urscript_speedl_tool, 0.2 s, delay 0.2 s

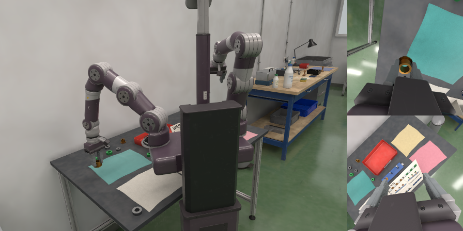R 210 293 1359, -11 84 53, 98 0 20, 94. L -432 655 1118, 0 100 -1, 60 1 80, 32. Base. Camera 761, -1 34 94, 100 4 0

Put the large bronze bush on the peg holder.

speedl(in_tool([0.000, 0.000, 0.000, 0.00, 0.00, 0.00]), a=5) # right
rq_move(0) # right
speedl(in_tool([0.047, 0.184, -0.026, 0.01, 0.01, 0.38]), a=5) # left
rq_move(185) # left
set_base([0.000, 0.000, 0.00])
